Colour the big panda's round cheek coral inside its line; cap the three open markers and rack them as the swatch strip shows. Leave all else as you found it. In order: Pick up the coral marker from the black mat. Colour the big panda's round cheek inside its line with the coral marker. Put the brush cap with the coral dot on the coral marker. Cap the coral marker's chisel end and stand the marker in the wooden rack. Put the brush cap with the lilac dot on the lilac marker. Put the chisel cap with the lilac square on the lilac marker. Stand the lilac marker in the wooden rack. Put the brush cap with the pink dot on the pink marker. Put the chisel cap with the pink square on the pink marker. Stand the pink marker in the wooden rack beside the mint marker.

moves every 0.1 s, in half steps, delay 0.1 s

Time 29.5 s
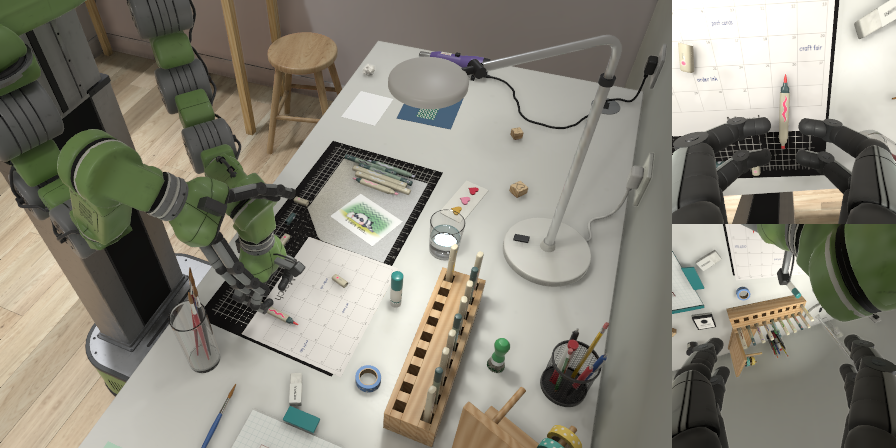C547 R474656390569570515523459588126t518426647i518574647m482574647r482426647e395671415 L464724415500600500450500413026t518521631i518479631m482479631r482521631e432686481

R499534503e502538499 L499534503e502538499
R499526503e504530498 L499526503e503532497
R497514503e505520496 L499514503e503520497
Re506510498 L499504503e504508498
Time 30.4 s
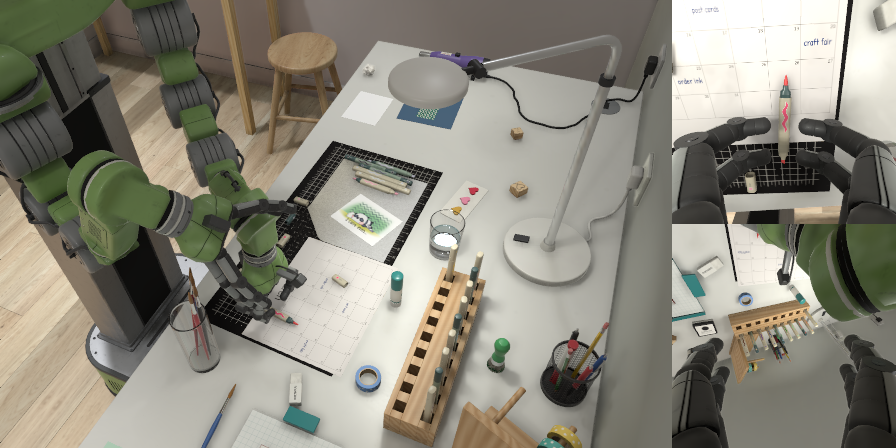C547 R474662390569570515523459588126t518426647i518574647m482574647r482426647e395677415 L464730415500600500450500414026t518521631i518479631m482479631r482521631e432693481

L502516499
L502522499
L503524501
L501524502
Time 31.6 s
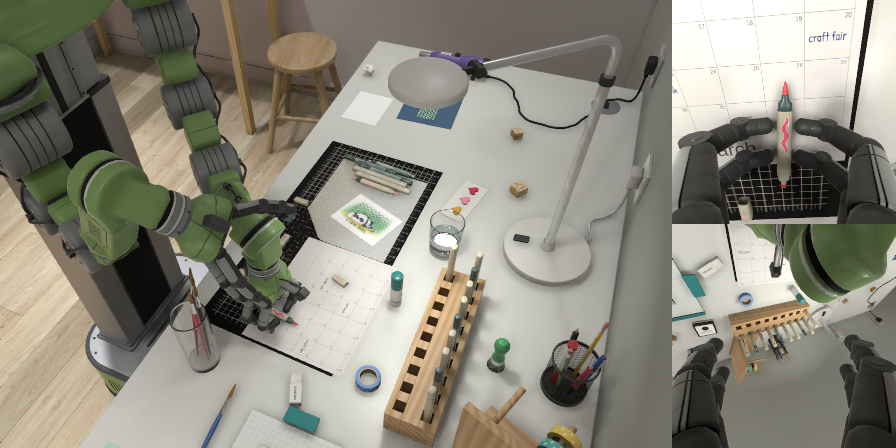C547 R474662390569570515523459588126t518426647i518574647m482574647r482426647e395677415 L465739415500600500448500414017t518516631i518483630m482483630r482517630e432700481

Lt500498500i500505500m500505500r500495500
Lt500497500i500502500m500502500r500499500
Lt500497498i500506497m500506497r500494497
Lt500493495i500512493m500513493r500487493
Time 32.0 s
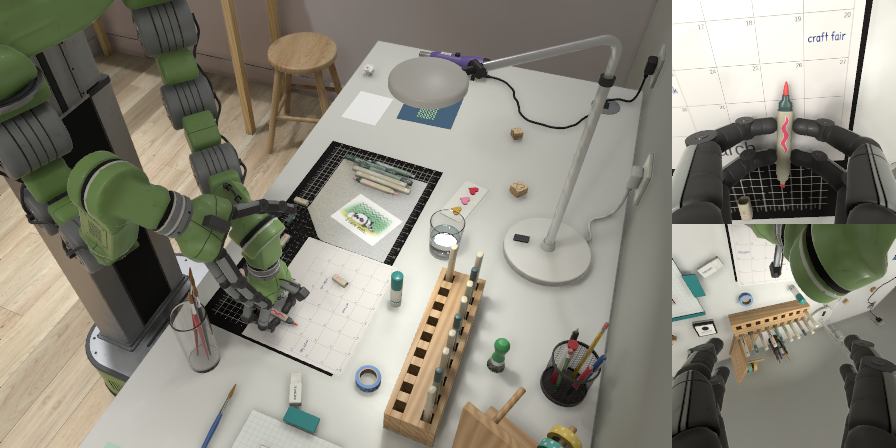C547 R474662390569570515523459588126t518426647i518574647m482574647r482426647e395677415 L464739415500600500448500414012t518514631i518486631m482486631r482514631e432700481

Lt500490493i500517489m500518489r500482489
Li500516490m500517490r500483490
L499498503
L499494503i500516492m500516491
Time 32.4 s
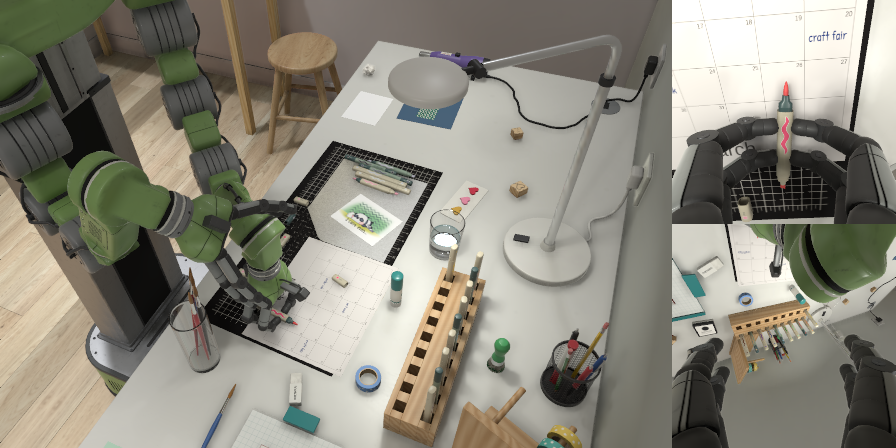C547 R474662390569570515523459588126t518426647i518574647m482574647r482426647e395677415 L464739415500600500448500414009t518513629i518488629m482488630r482513630e432700481

L499488503
L499478503498498501500
L502472504499492503500
L509470511501474508500
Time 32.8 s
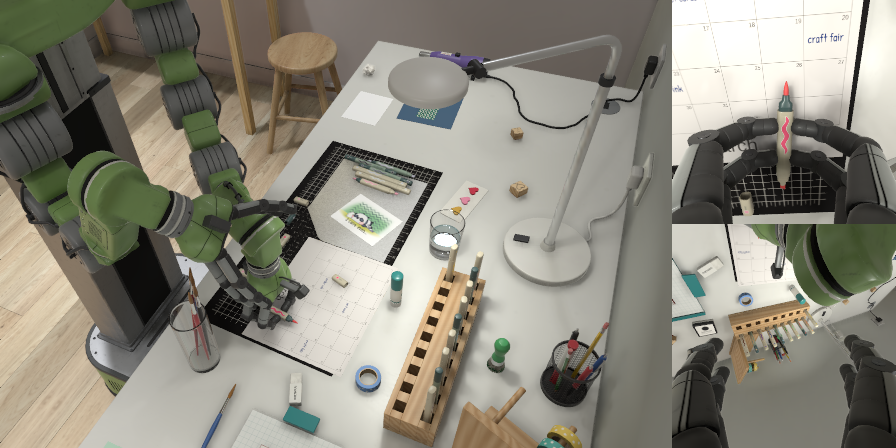C547 R474662390569570515523459588126t518426647i518574647m482574647r482426647e395677415 L465736415500600500450499414009t518513630i518488630m482488630r482513630e433697481

L517474521502454514500
L527482530503428523500
L532490536506406530500
L535490542509396533500
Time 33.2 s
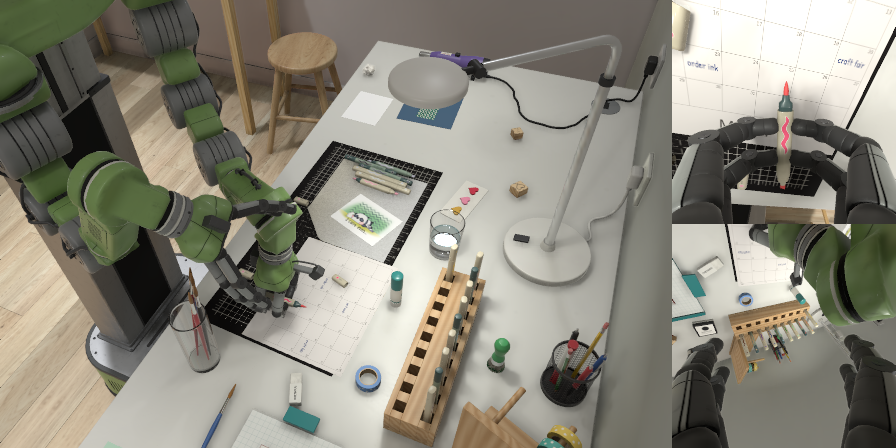C547 R474662390569570515523459588126t518426647i518574647m482574647r482426647e395677415 L469732420486599498491497400009t518513630i518488630m482488630r482513630e439690484

L535490544512396534500
R499498503 L533488543517396536500
L530486542520398539500
L530484542522400543500
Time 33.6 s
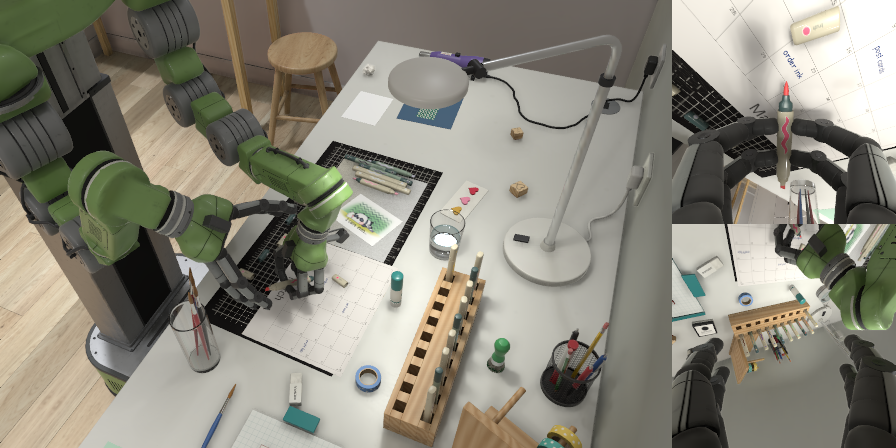C547 R474662390569570515523459588126t518426647i518574647m482574647r482426647e395677414 L476729428464593489564515425009t518513630i518488630m482488630r482513630e446681492

L529486544525400544500
L529484544528404547500e529486538
L528484542528406551500e529506538
L530486542529408555500e527510539
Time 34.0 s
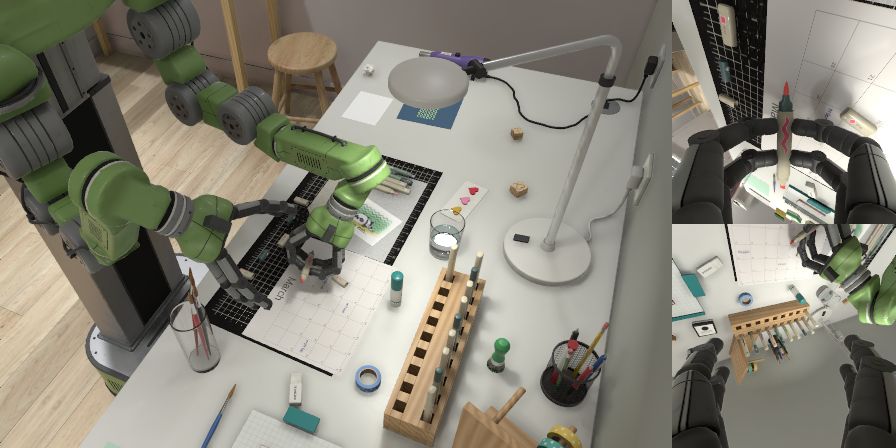C547 R474662390569570515523459588126t518426647i518574647m482574647r482426647e395677414 L482726437448581472585552491009t518513630i518488630m482488630r482513630e452678501

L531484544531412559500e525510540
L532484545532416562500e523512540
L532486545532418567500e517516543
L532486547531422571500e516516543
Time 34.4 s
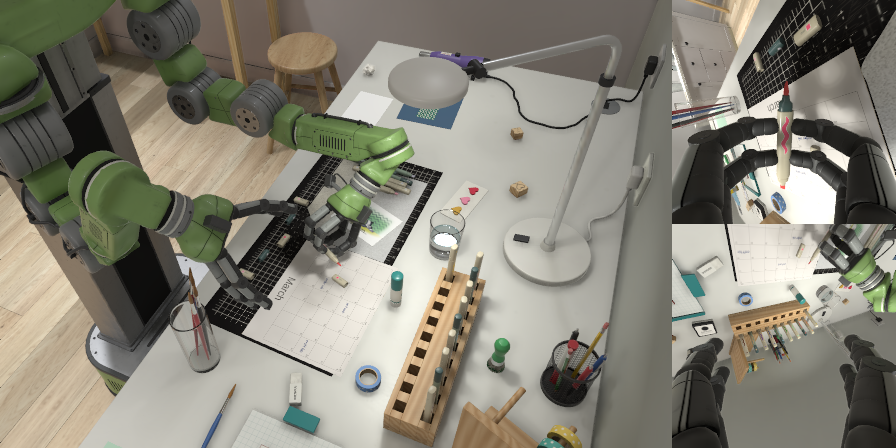C547 R474662390569570515523459588126t518426647i518574647m482574647r482426647e396677414 L489722446441564451539576552009t518513630i518488630m482488630r482513630e456681510

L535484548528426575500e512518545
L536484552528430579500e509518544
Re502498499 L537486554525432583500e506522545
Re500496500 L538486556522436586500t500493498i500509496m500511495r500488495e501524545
